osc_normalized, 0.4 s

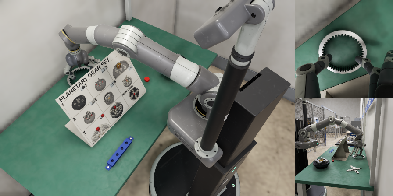R 716 268 48, 0 0 -100, -33 -94 0, 70, tips 0 -48 176, 30 123 158, 0 45 178, -30 124 157. Base. Camera -269 623 1199, 45 -37 -82, -65 -76 -1

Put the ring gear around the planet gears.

[0.003, -0.006, -0.145, 0.000, 0.000, 0.000, 0.07, 0.000, 0.000, 0.000, 0.000, 0.000, 0.000, 0.000, 0.000, 0.000, 0.000, 0.000, 0.000, 0.000, 0.000, 0.000]
